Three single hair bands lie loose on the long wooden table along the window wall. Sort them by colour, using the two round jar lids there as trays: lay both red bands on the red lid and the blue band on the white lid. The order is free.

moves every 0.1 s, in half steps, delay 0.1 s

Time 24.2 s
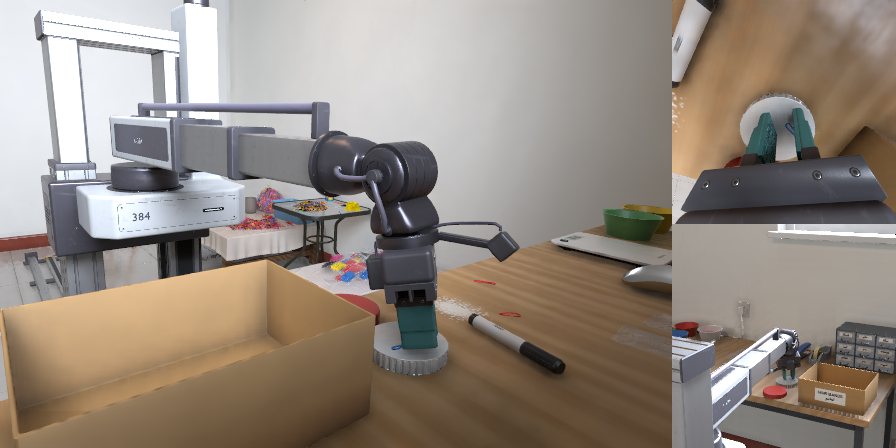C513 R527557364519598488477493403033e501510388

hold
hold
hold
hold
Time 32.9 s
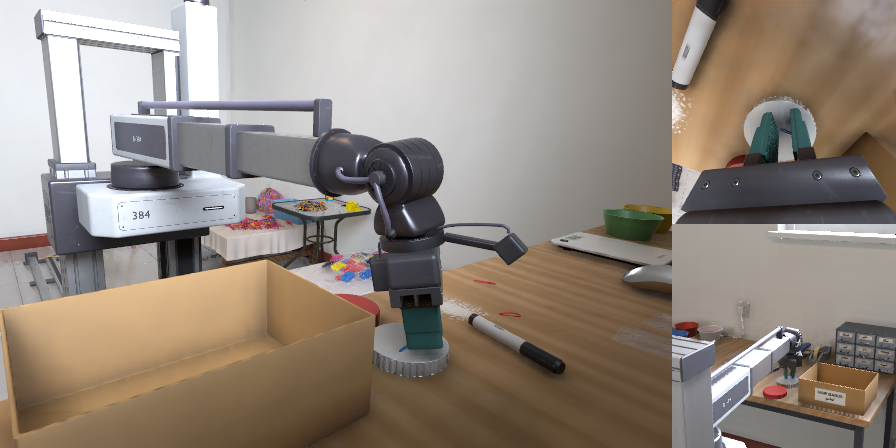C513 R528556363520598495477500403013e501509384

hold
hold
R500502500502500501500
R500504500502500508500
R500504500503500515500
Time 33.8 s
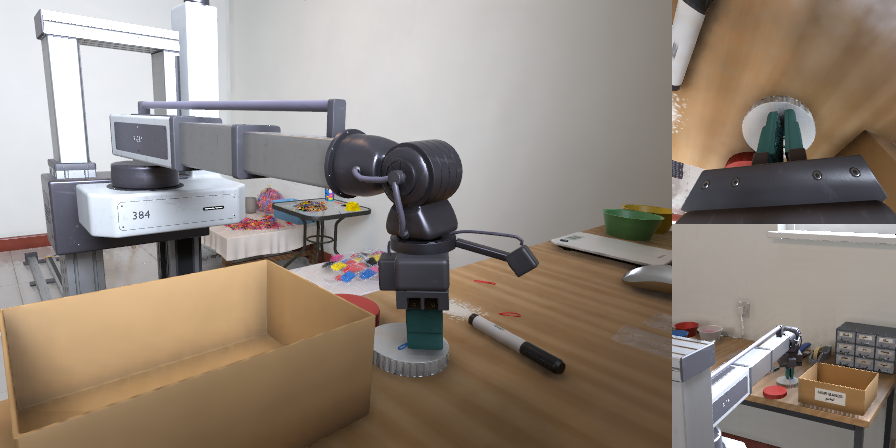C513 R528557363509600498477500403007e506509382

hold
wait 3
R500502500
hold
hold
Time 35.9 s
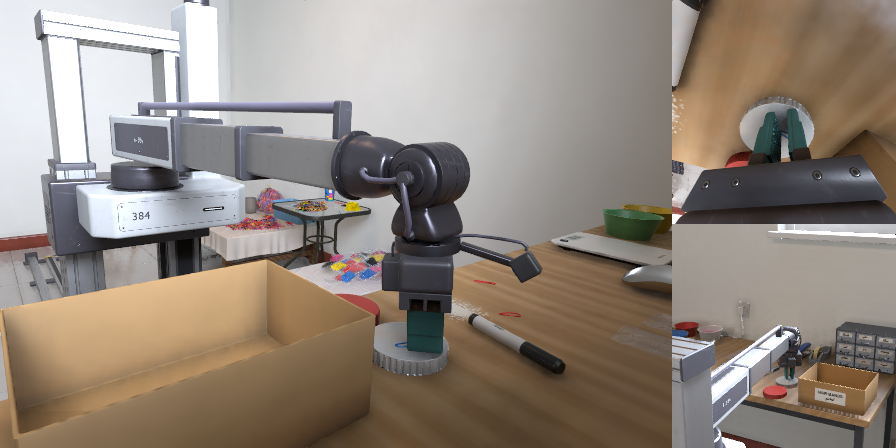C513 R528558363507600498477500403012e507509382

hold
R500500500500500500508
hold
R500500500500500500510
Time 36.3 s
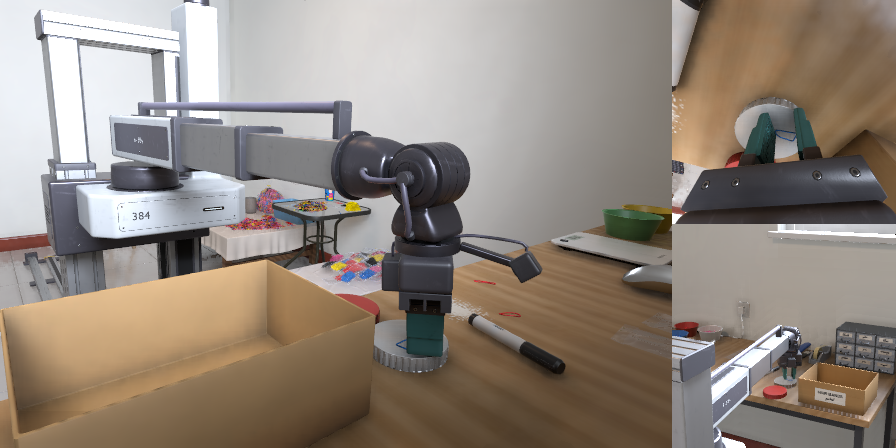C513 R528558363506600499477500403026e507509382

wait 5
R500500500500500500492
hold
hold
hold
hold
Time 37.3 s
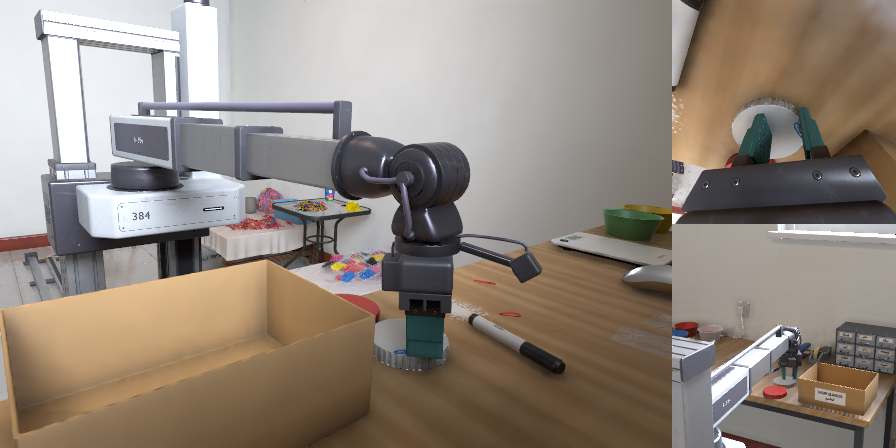C513 R528558363506600499477500403035e507509382

hold
R500500500500500500493
hold
hold
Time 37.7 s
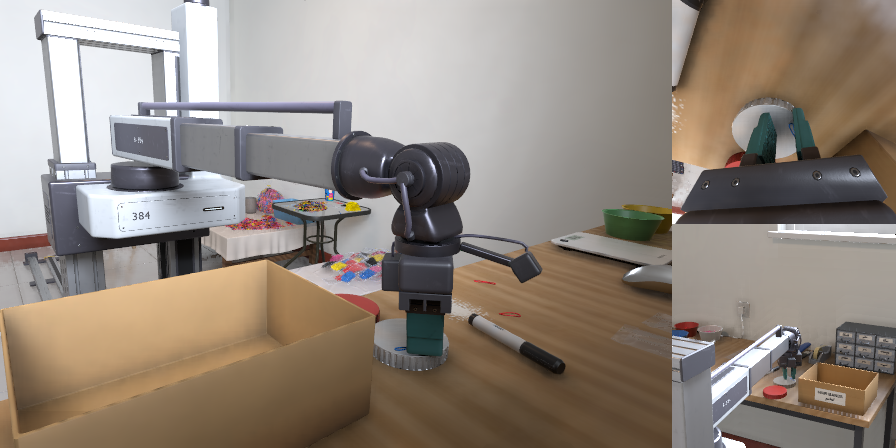C513 R528558363506600499477500403021e507509382

hold
R500500500500500500494
hold
hold
hold
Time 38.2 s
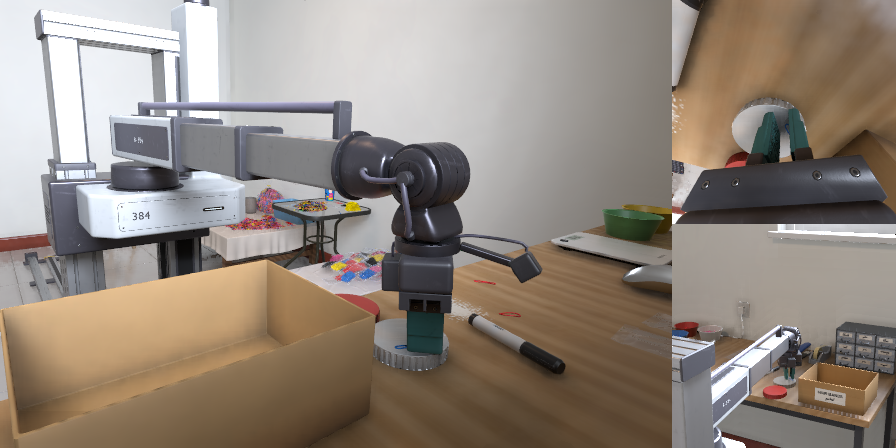C513 R528558363506600499477500403015e507509382

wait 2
R500498500
R500490500e500490500
R500484500e500486500
R500486500e500488500
hold
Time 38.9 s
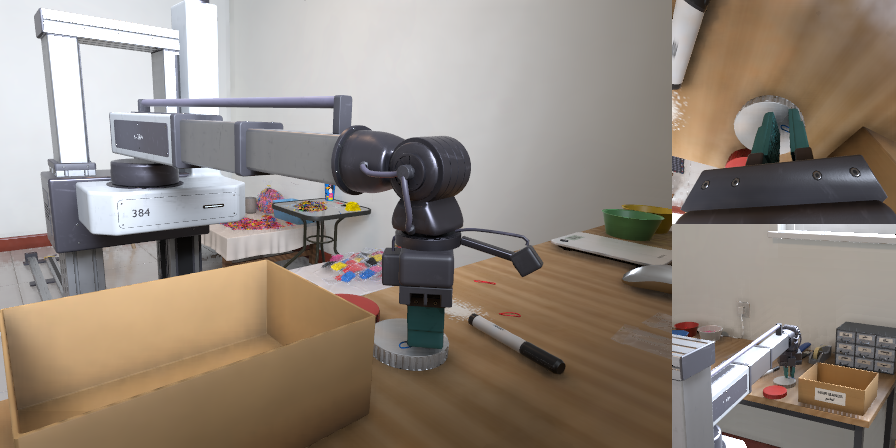C513 R528555363506600499477500403015e507507382

hold
hold
hold
hold
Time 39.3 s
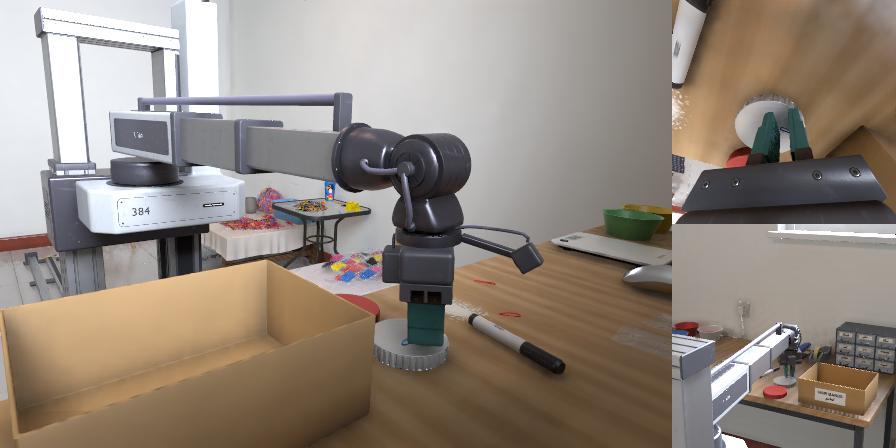C513 R528555363506600499477500403015e507507382

hold
hold
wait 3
R503500511498500492505
R506498522495500484500
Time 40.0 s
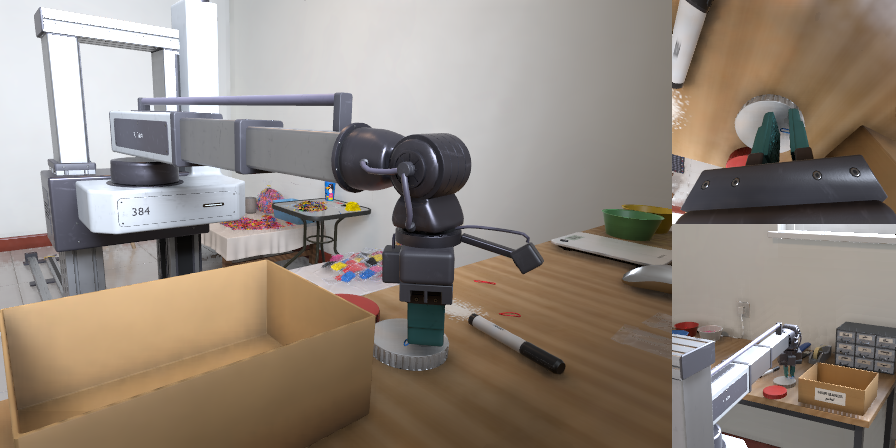C513 R529555364508600498477500403015e507507382

R504496530494500481500
R504494530495500479500
R506492531495500479500
R505492528496500482500
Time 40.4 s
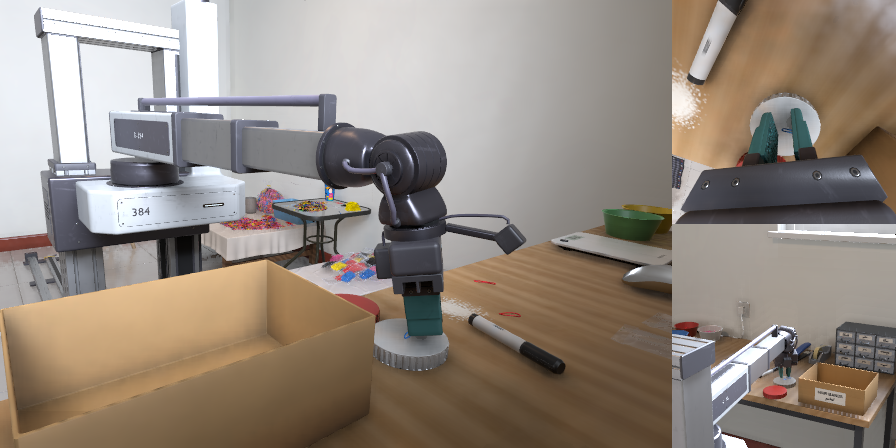C513 R530554370522597495477500403020e501507390

R504494518498500487500
hold
hold
hold
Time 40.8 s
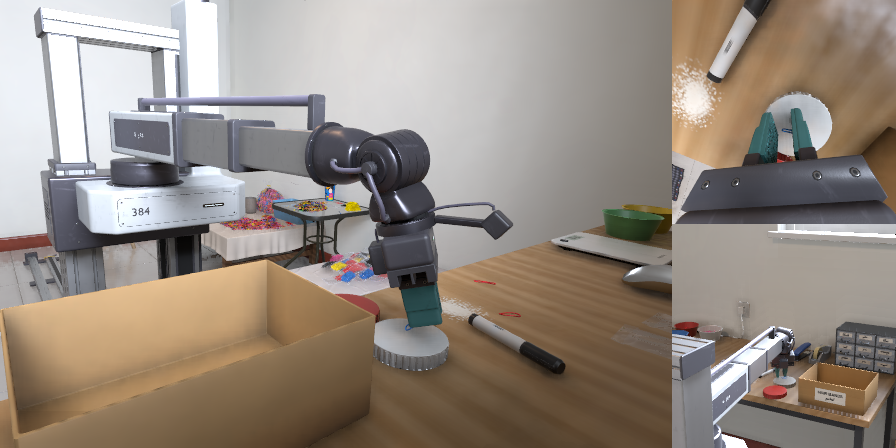C513 R530554372527596494477500403020e499507393

hold
hold
R500502500
R500508500e500508500
R500514500e500514500
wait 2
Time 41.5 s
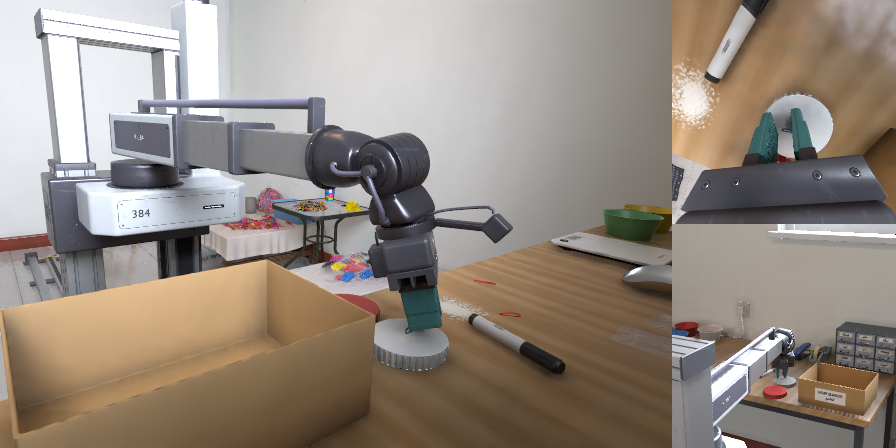C513 R530556372527596494477500403020e499509393

hold
R497500496501500503500
R496502495502500505500
R494504494501500507500
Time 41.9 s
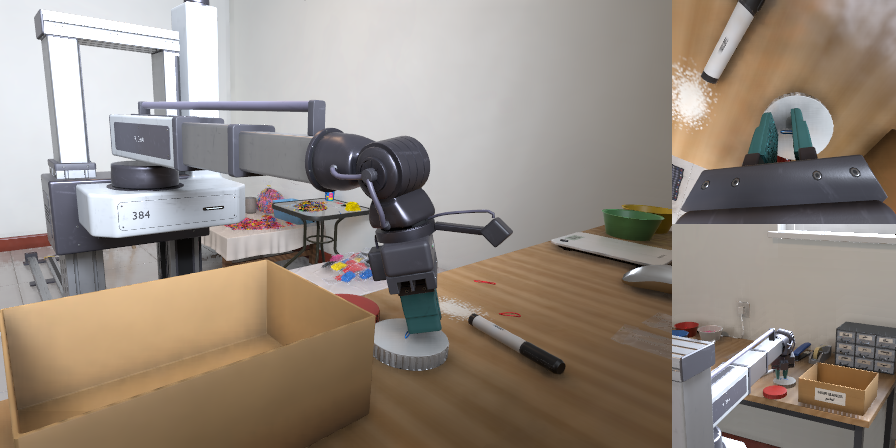C513 R530556372526596494477500403020e499509392

R494504494501500507500
R495502493501500507500
R497502494502500505500
R497502496502500505500
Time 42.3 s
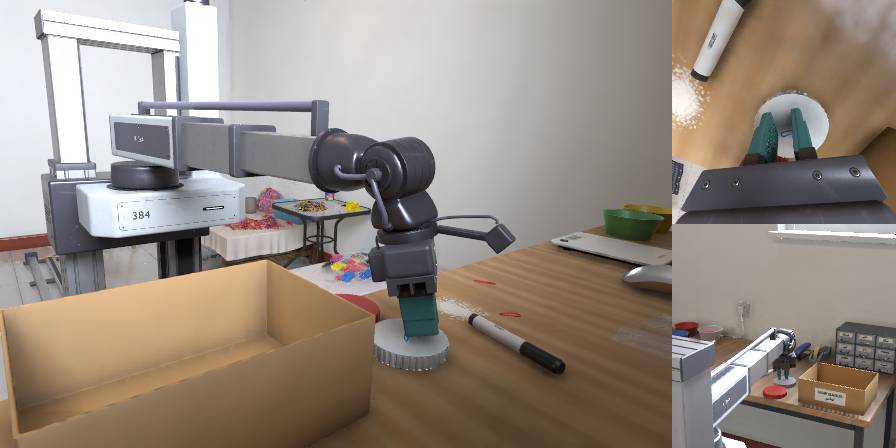C513 R529556370521598495477500403020e501509390

hold
hold
R499500497504510497500
R500500496509520496500
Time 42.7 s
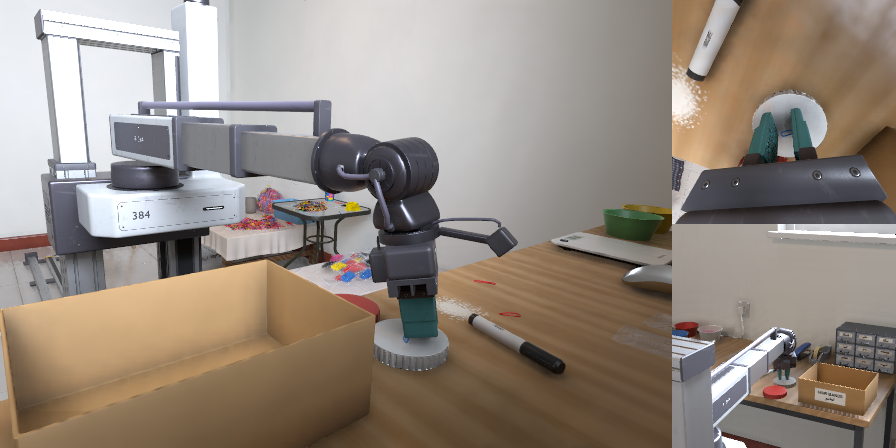C513 R529556370520598495475501403020e501509390

R501500494512528495500
R501500494512528495500
R500498496511528497500
R500498496509526496492
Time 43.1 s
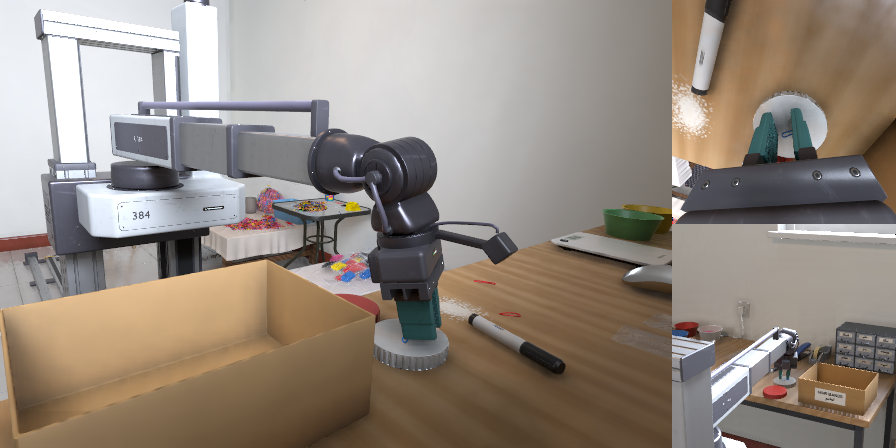C513 R529556369523597499457509410020e500509387

R498498495506518497500
R496500491504508497487
R496502491
R495502493
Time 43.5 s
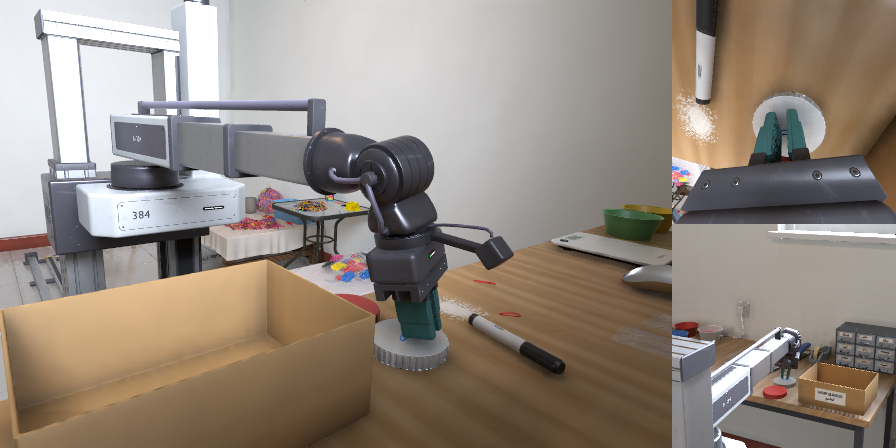C513 R528556368524597500450513414007e499509386

hold
hold
hold
R501500498497500501500
R500500500488500505500
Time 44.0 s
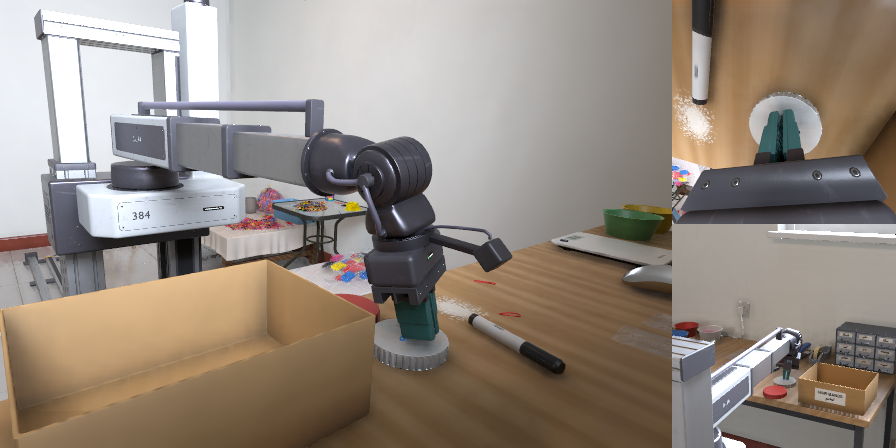C513 R528556367524597500451512414004e499509385

R500500500479500509500
R501500503475500513500
R502502501477500517500
R502502501490500519500
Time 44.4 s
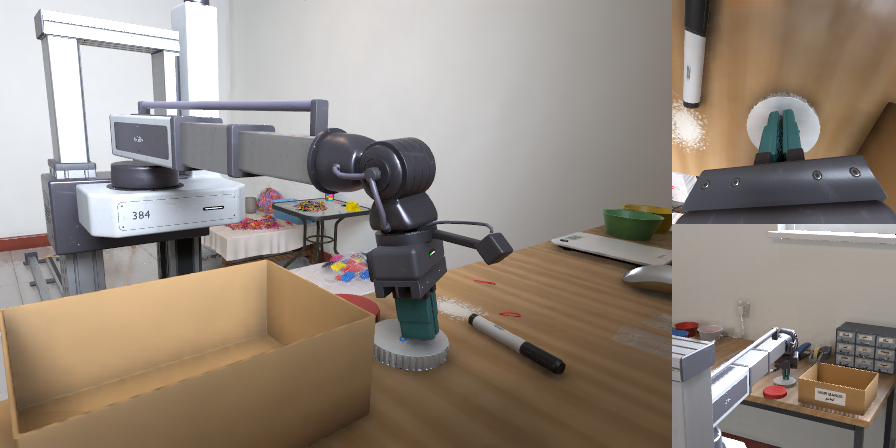C513 R528556367519598489450500413004e501509390

R500504500501500519500
R500504500508502515500
R501504498507502513500
hold
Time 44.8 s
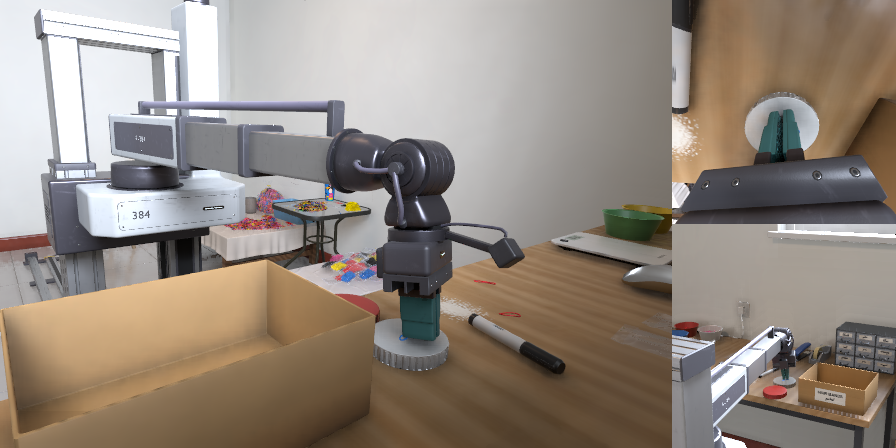C513 R528557367507599486451492414004e506509391

R500502500503500504500
hold
hold
hold
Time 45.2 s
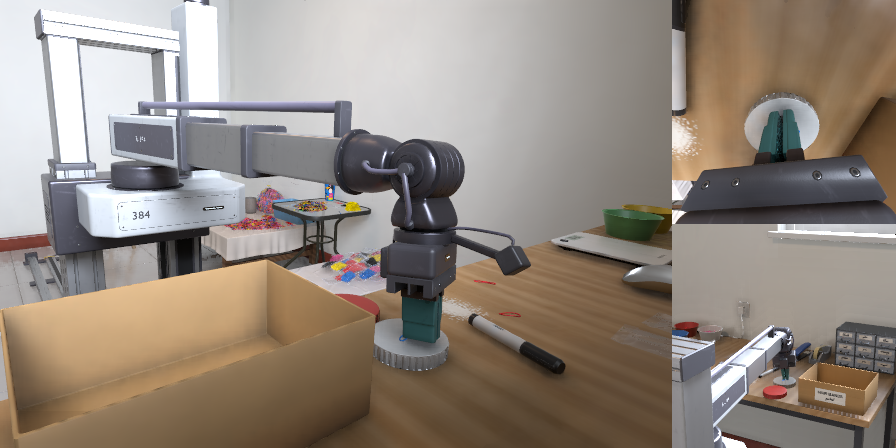C513 R528557367503599489451492413004e508509390

hold
hold
hold
R500502500
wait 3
R499500497500500500508
R498500495
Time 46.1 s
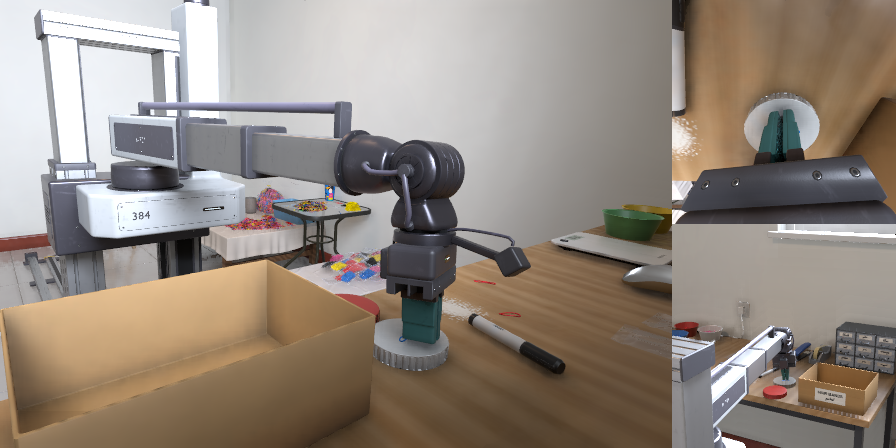C513 R528557367503599489451492413004e508509390

R495500493500500500515
R495500493
R497500494
hold
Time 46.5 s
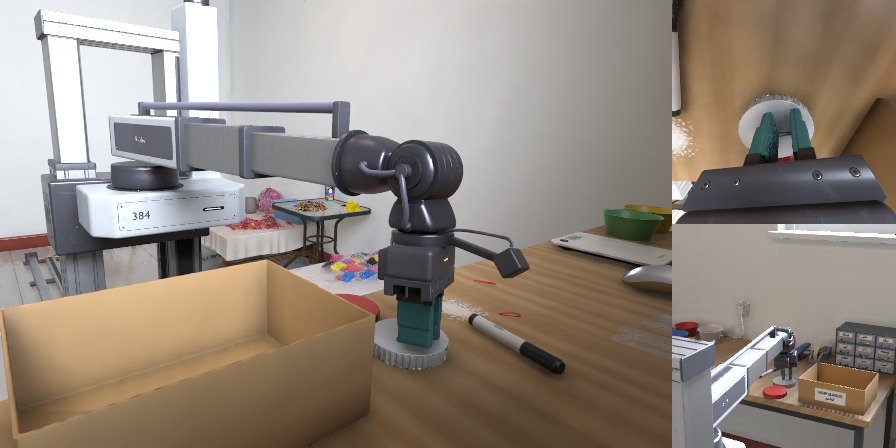C513 R527557366503599489450492414019e507509388

R499500497
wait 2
R500500500500500500508
R499500497
R498500495500500500515
R497500494
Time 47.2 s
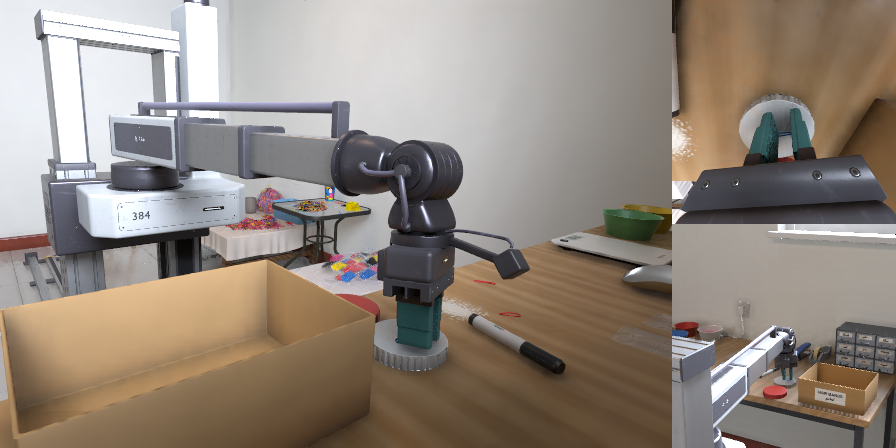C513 R527557365503599489450492414019e507509387

R495500493
R497500494
hold
hold
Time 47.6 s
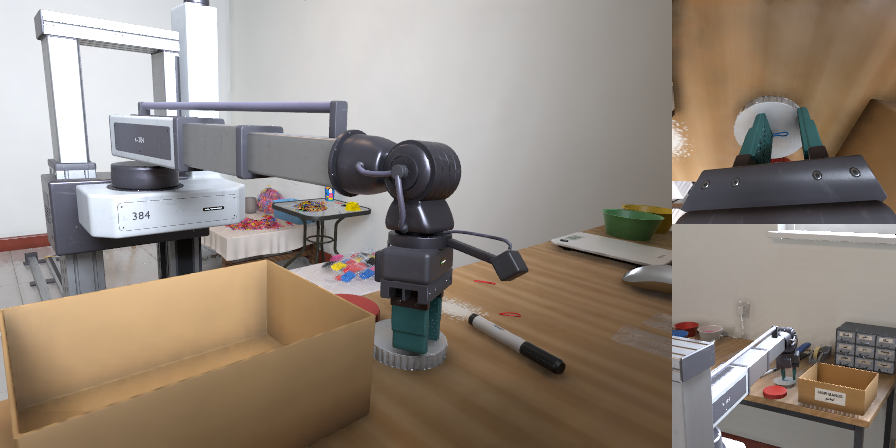C513 R526557364503599489450492414034e506509386

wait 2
R501498498
R501490498e501490503
R501482498e500482504
R500482500e500482504
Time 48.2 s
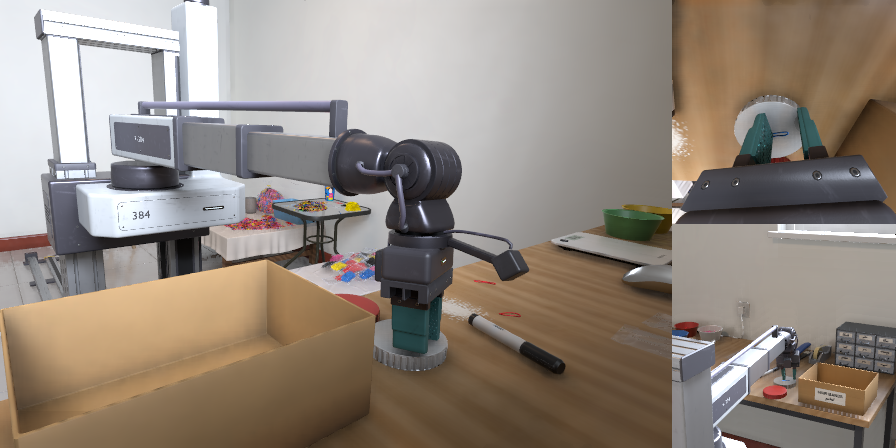C513 R526557364503599489450492414034e506508386

hold
hold
hold
R521500516505494491494
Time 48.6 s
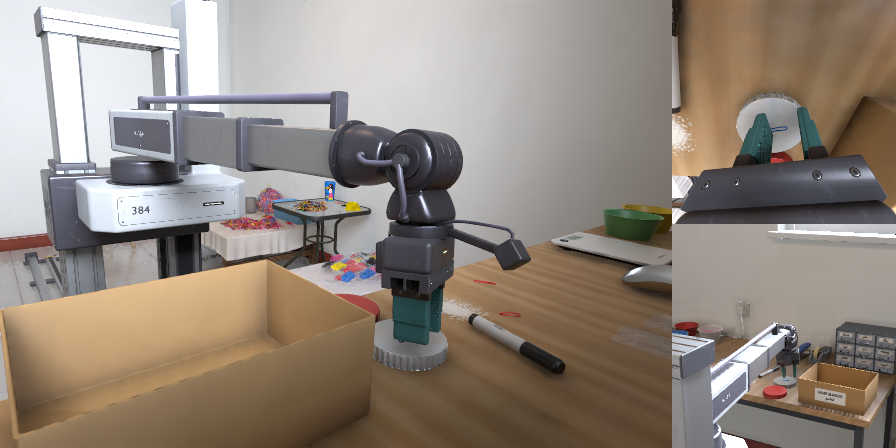C513 R526555364503599489450492414034e506506386

R544498533508488481500
R566496550503482477500
R580494559496480478500
R587492566494478478500
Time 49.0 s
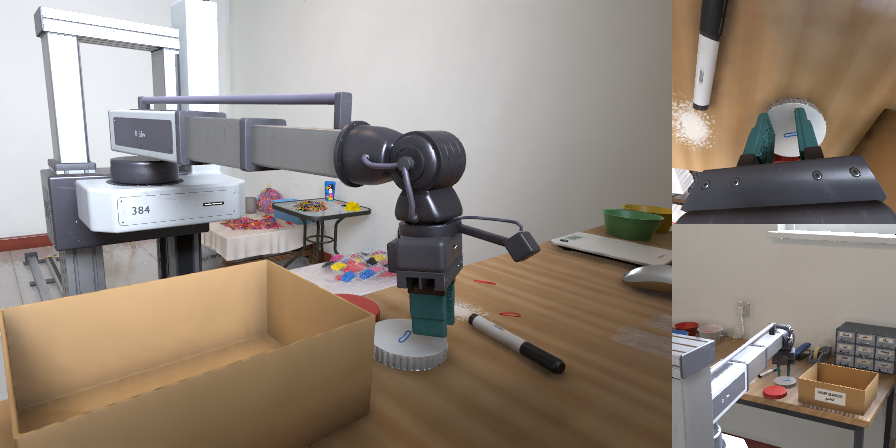C513 R536554371516598492458500409028e510506393

R590490569492478477500
R590488569492478477500
R588486568493478476500
R587484566495478477500
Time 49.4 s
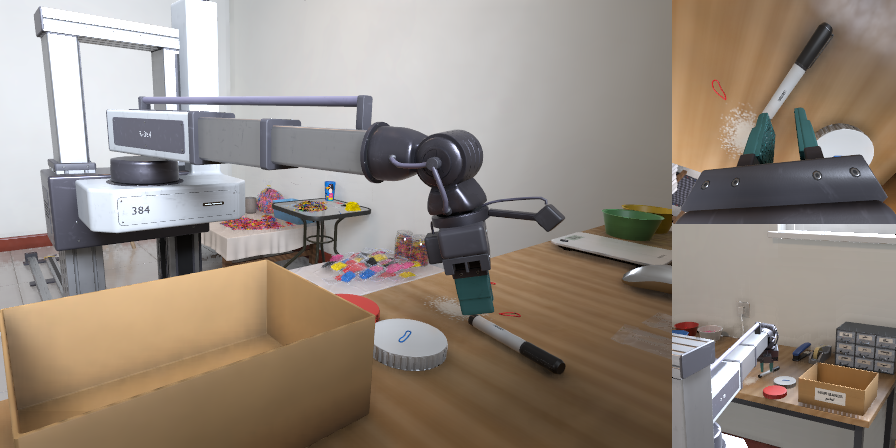C513 R553552384531595490472500404028e519506405

R584484564495480477500
R571484554497482480500
R552488542498488483500
R532492524499492490500
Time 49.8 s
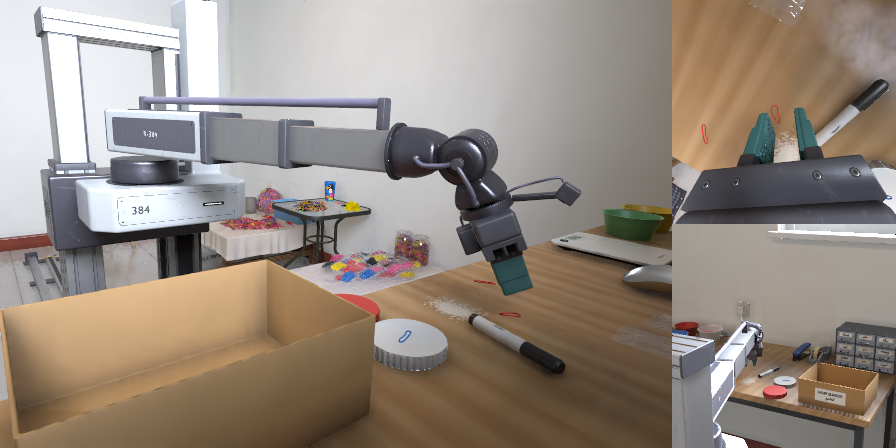C513 R568549396545589493485500401028e526506414

R515496510
R505498503501498498500
hold
hold
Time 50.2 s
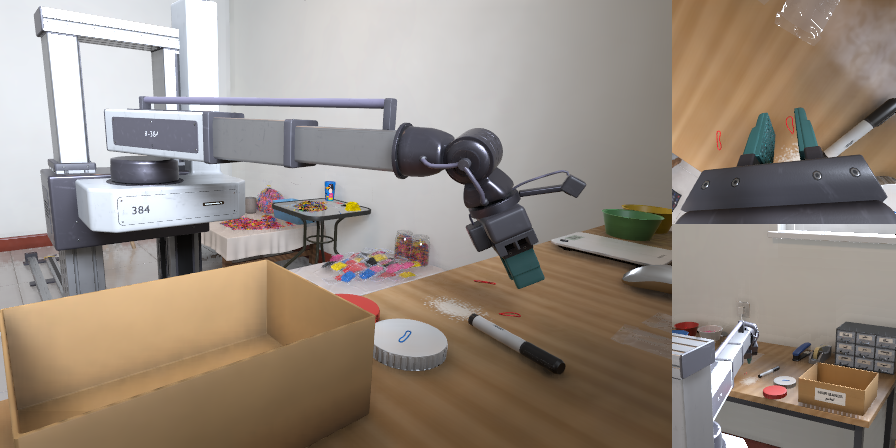C513 R571549398548588493487500401028e527506414

hold
hold
R500510500e499510502
R500526500e499526502
R500542500e502540501
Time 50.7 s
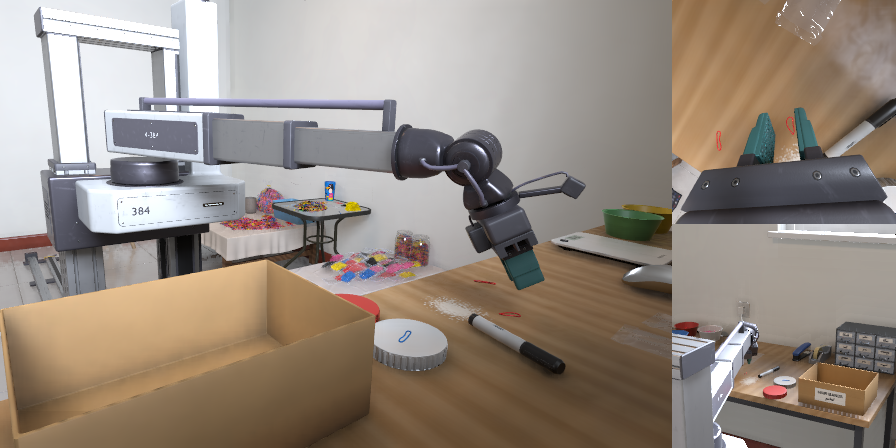C513 R571551398548587494487500401028e527508414

R500548500e500546500
R500544500e499544502
R500528500e499528502
hold
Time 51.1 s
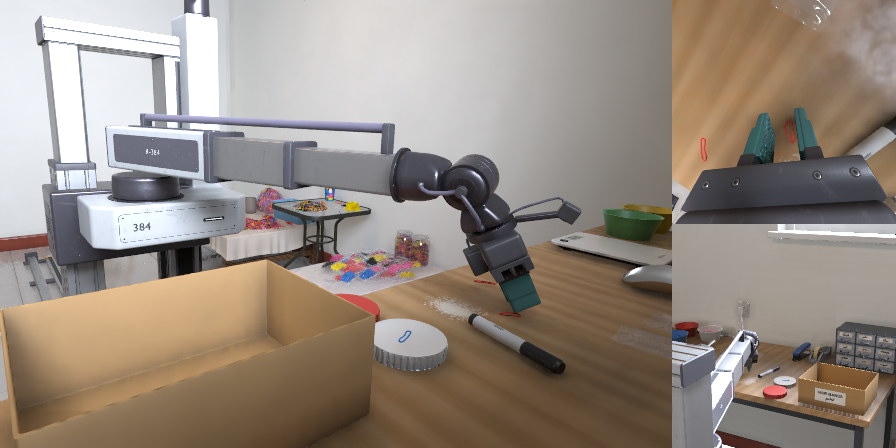C513 R571559398548587494487500401028e527515414

hold
hold
hold
R500502500
R500504500
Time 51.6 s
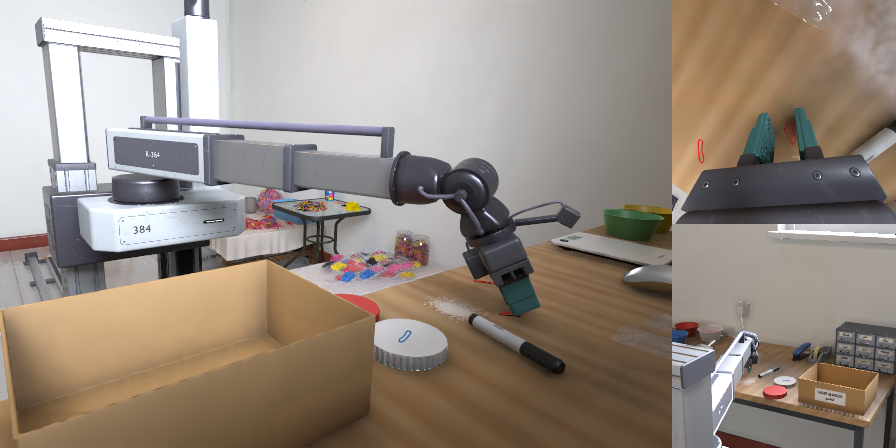C513 R571559398548587494487500401028e527516414

R500506500
R500508500
hold
R500504500
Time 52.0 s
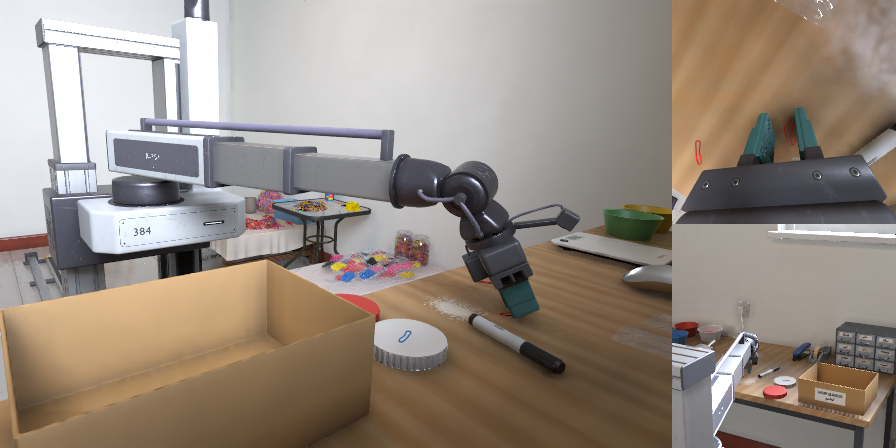C513 R571560398548587494487500401028e527517414

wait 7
R500500500500500500479
hold
hold
hold
hold
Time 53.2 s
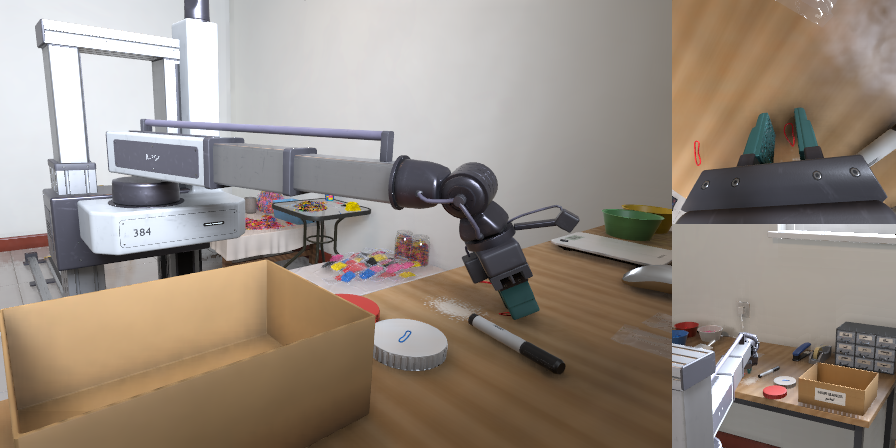C513 R571560398548587494487500401021e526518415

hold
hold
hold
hold
hold
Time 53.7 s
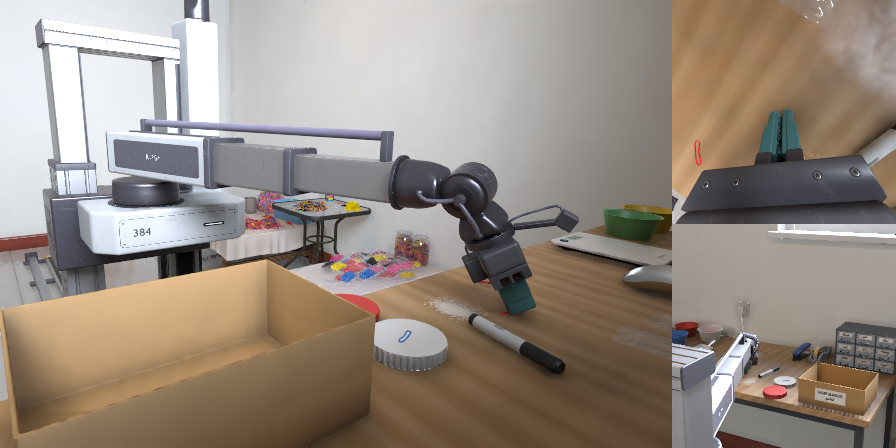C513 R571560398548587494487500401003e526518414

R501498498
R501486498e500486500
R500470500e500470500
R499462502e500462500
R500470500e500470500
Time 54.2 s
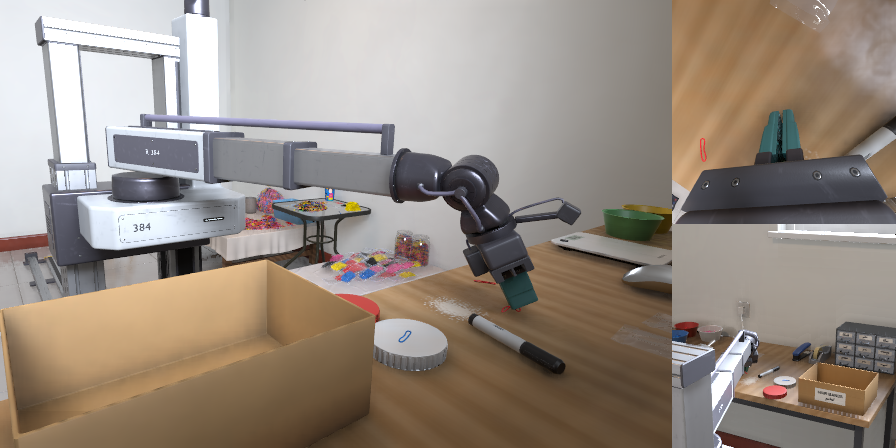C513 R571556398548587494487500401003e526513414

hold
hold
hold
R473492499499500490500
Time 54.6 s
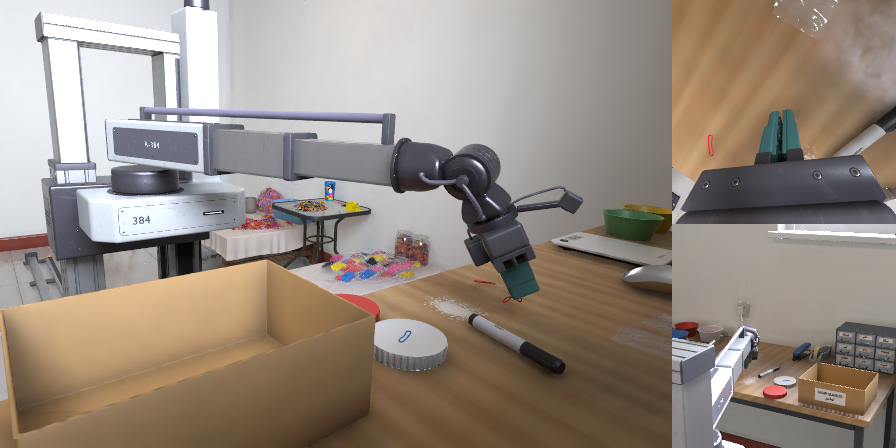C513 R571554398548587494487500401003e526512414

R443482496497502480500
R409482492498502483500
R395490488499504490500
R389496487500504496500
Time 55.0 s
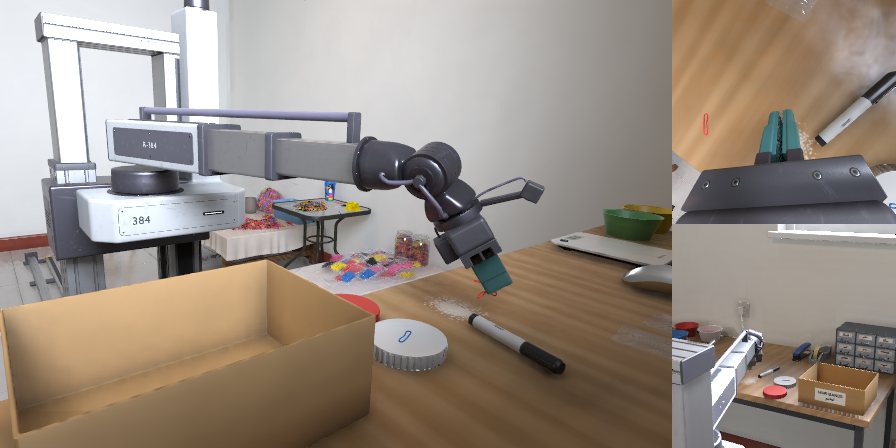C513 R559552397557582492486500401003e513512415

R386498488499504497500
R384500487500506500500
R384500487499506502500
R386502488501506503500
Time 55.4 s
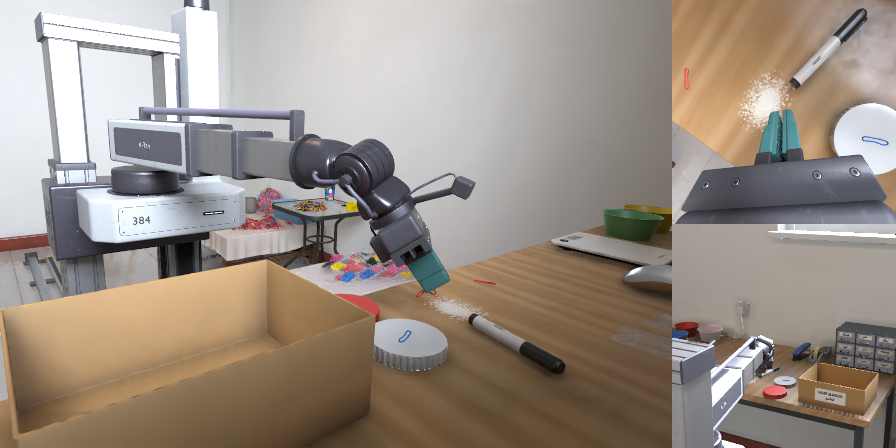C513 R533551394558581490482500402003e486511416

R390504488500508504500
R407508491501508507500
R431510492501506510500
R460508494
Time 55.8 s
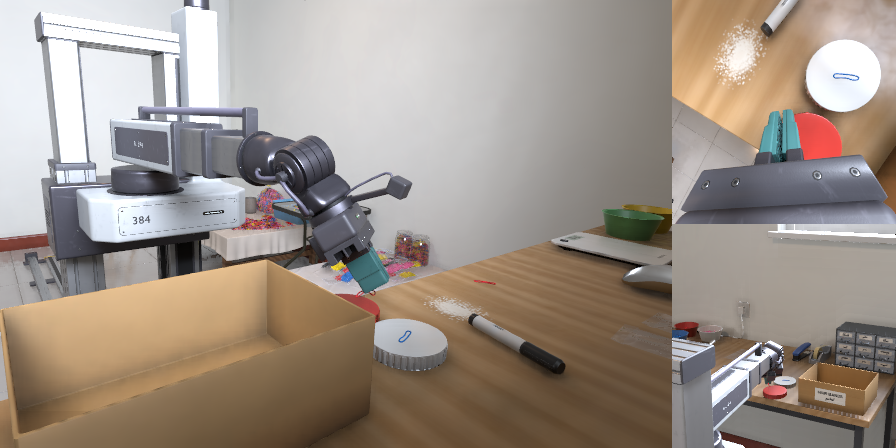C513 R515552393555583487478500402003e472511417

R481506497
R494502499501500503500
hold
hold
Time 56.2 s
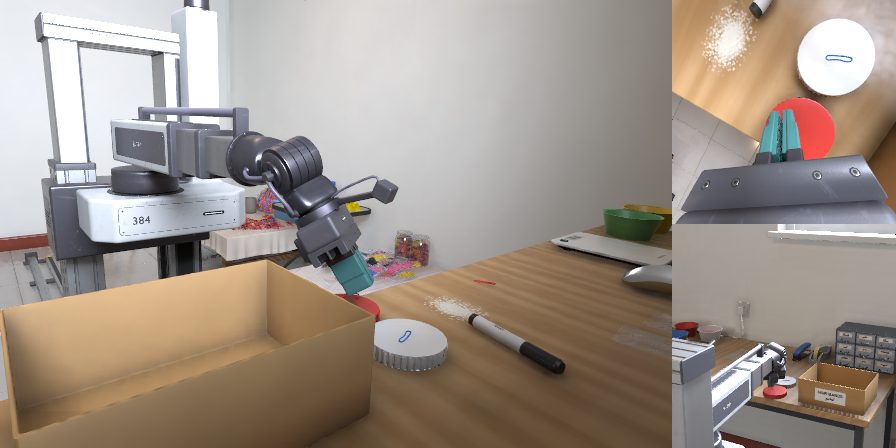C513 R512552392552584488477500403003e469511416

hold
R501512498503500511500
R503520499505500521500
R503518499505500521500
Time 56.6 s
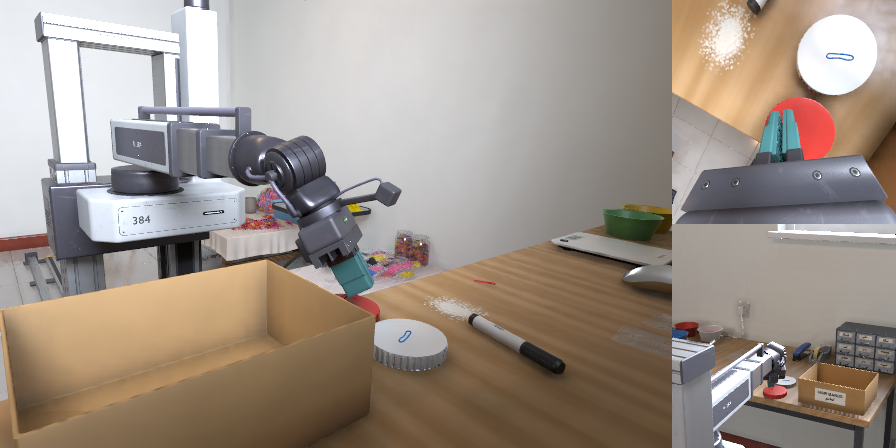C513 R512554392548587489477500403003e470511416

R500508500502500513524
R500504500502500505500
hold
hold
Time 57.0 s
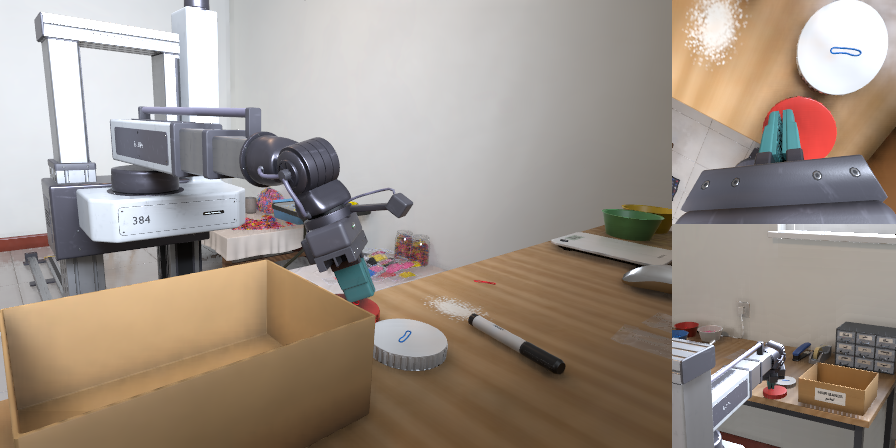C513 R512556392541591490477500403003e474512414

hold
hold
hold
hold
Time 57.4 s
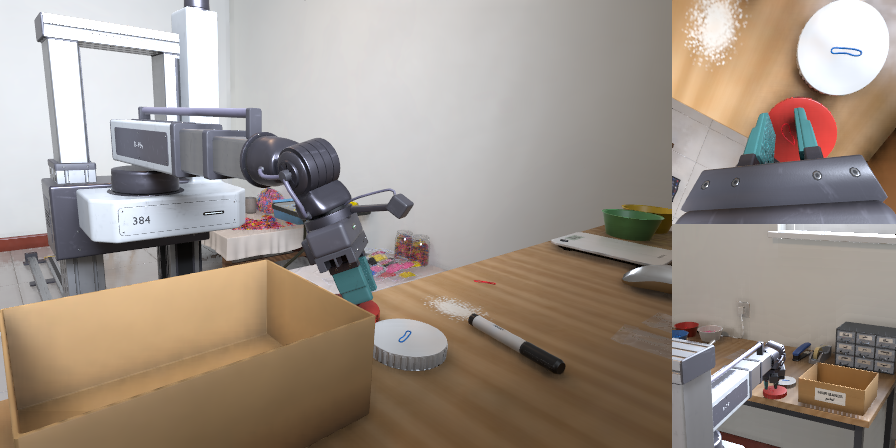C513 R512556392541591490477500403027e474512414

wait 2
R521488516496500486500
R545478531494498474500
R569474549495498472500
R588478557496496478500
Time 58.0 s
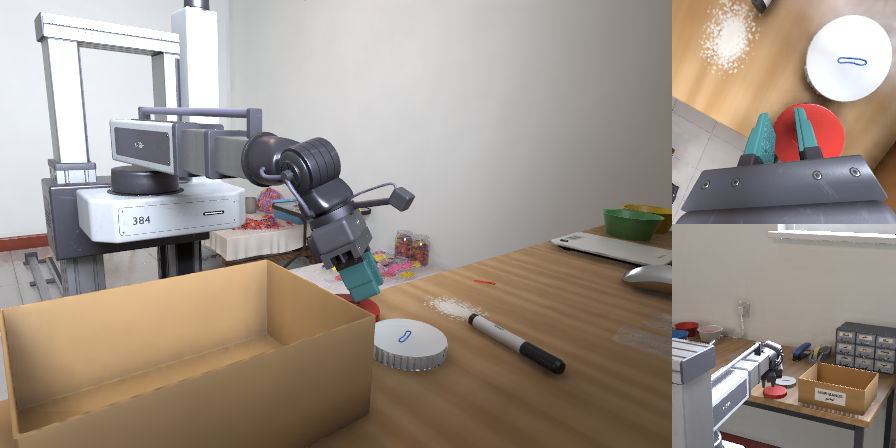C513 R518553396551585488478500402027e476512420

R598488562498496487500
R600494563
R600498563
R600498563500498500500
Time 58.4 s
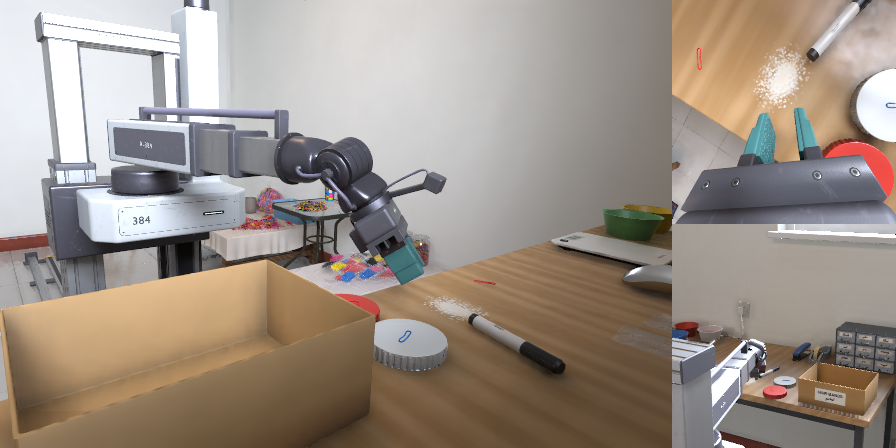C513 R537551408557581488480500402027e491512429

R600498563
R599500565
R600504563501498503500
R596508561502500505500
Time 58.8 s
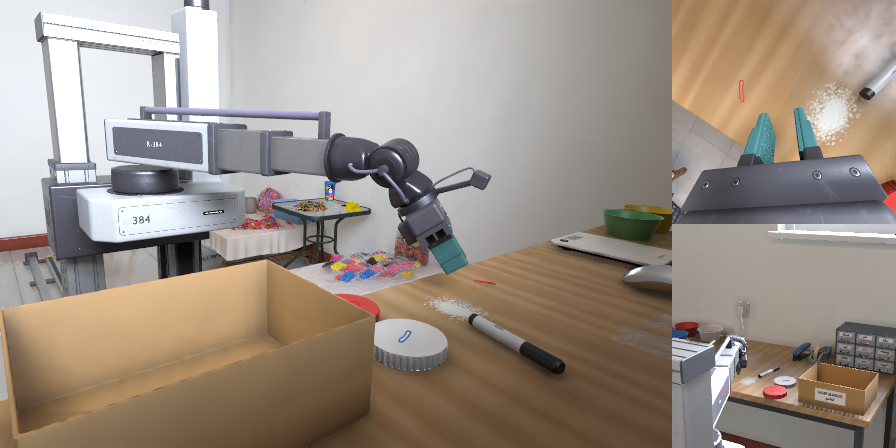C513 R556551421557582488480500402027e509511439

R583514549502500513500
R561518538504500518500
R536512522503500515500
R517506511502500508500
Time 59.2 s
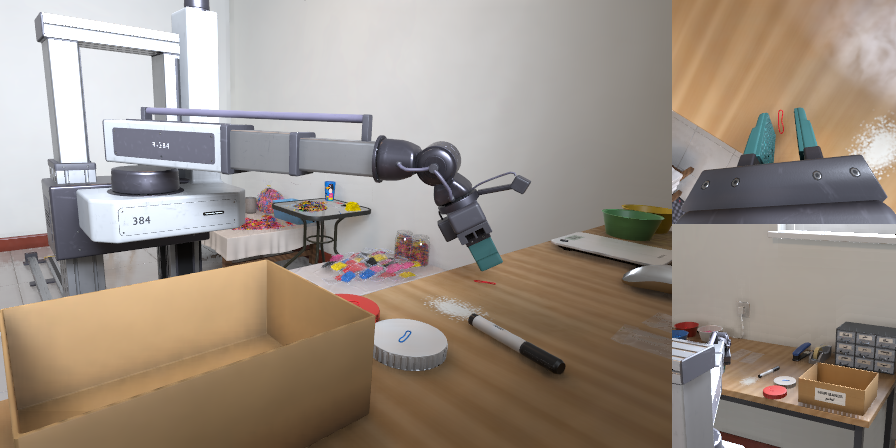C513 R572554430549587490480500402027e525512444

hold
hold
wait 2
R500502500
R500504500
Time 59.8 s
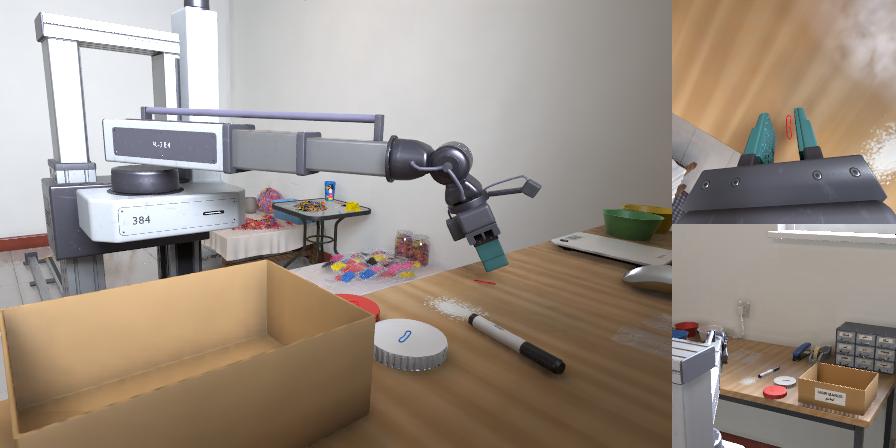C513 R573554431547588490480500402027e526512444

R500506500
R500506500
R500506500
R500508500
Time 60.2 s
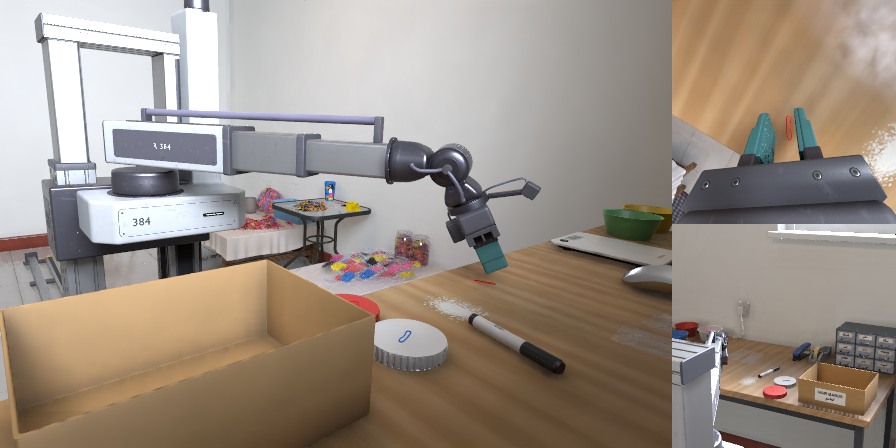C513 R573555431547588490480500402027e526513444

R500510500
R500510500
R500510500
R500510500
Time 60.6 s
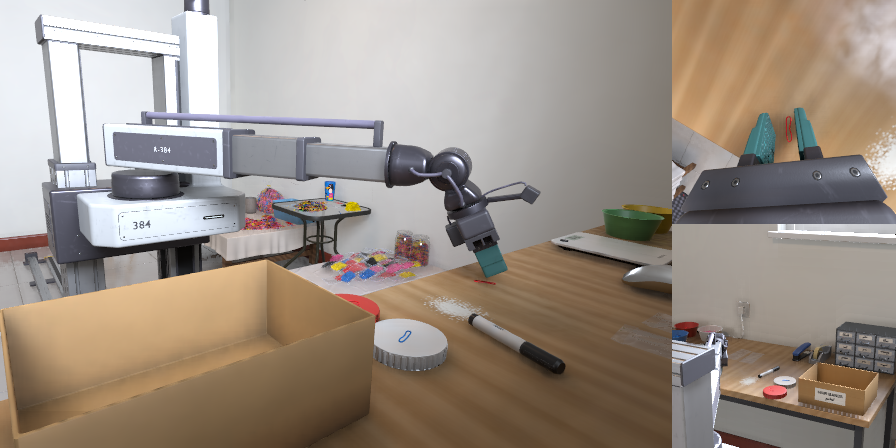C513 R572557431547588490480500402027e526515444

R500510500
R500510500
R500510500
R500510500
